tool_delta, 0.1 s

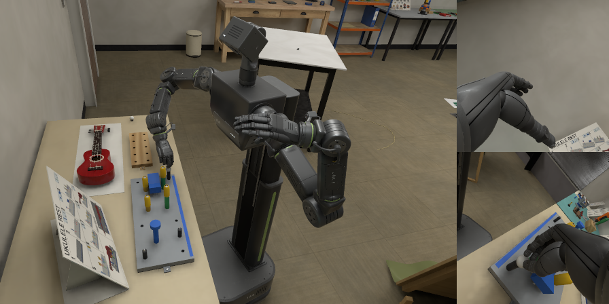R -189 915 1146, 0 100 0, 51 0 -86, 4, tips 13 30 104, 20 46 105, 5 47 105, -8 34 55, -18 33 50. L 88 413 667, -81 53 25, 59 75 31, 81, tips 13 10 103, 18 -89 104, 3 -90 105, -11 -90 102, -24 -88 86. Base. Camera 1844, 5 58 81, 100 -9 0

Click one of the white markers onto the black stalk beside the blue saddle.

R500500500500500500496t500501500i499500500m500499500r499500500l500500500 L500500500 B500500500
